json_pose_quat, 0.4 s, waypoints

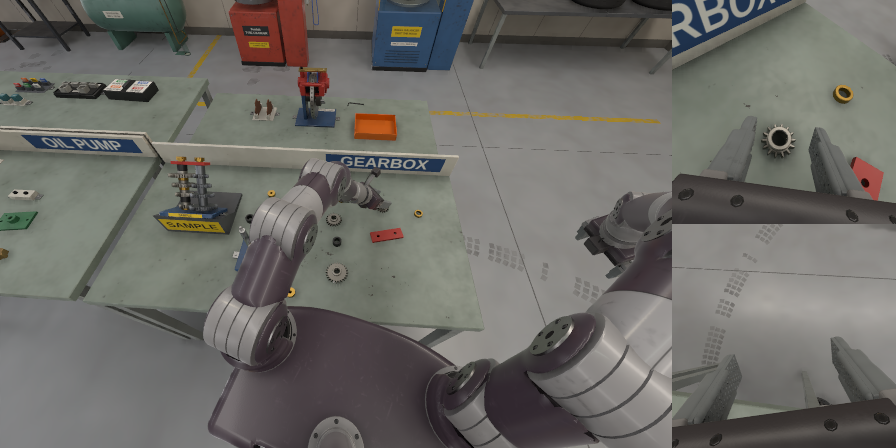R 482 -488 1111, 23 -39 -89, -87 -49 -1, 94. L 664 54 895, 57 -47 -67, -63 -78 1, 56. Base. Camera 11 21 1679, 52 17 -84, 31 -95 0
{"right": {"position": [0.482, -0.488, 1.111], "rotation": [0.113, 0.841, -0.490, 0.200], "gripper": 0.094}, "left": {"position": [0.664, 0.054, 0.895], "rotation": [0.137, 0.862, -0.303, 0.381], "gripper": 0.056}, "base": [0.000, 0.000, 0.000]}

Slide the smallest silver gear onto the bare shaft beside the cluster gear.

{"left": {"position": [0.678, 0.042, 0.851], "rotation": [0.137, 0.862, -0.300, 0.385], "gripper": 0.044}}
